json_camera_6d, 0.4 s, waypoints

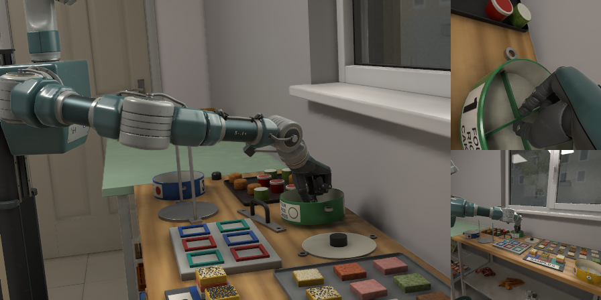R 208 135 1379, 21 97 9, 54 -19 82, 0, tips 15 35 125, 17 56 126, 6 44 65, -10 41 58, -21 40 53. Base. Camera 1272, -7 -98 -18
{"arm": {"position": [0.208, 0.135, 1.379], "rotation": [-0.816, 0.125, 0.564, 0.538, -0.192, 0.821], "gripper": 0.000, "thumb": [0.015, 0.035, 0.125], "index": [0.017, 0.056, 0.126], "middle": [0.006, 0.044, 0.065], "ring": [-0.010, 0.041, 0.058], "little": [-0.021, 0.040, 0.053]}, "base": [0.000, 0.000, 0.000]}

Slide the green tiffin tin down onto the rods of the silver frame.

{"arm": {"position": [0.150, 0.076, 1.329], "rotation": [-0.755, 0.106, 0.646, 0.623, -0.189, 0.759], "gripper": 0.000, "thumb": [0.016, 0.043, 0.122], "index": [0.018, 0.046, 0.123], "middle": [0.006, 0.044, 0.064], "ring": [-0.010, 0.042, 0.056], "little": [-0.021, 0.040, 0.052]}, "base": [0.000, 0.000, 0.000]}
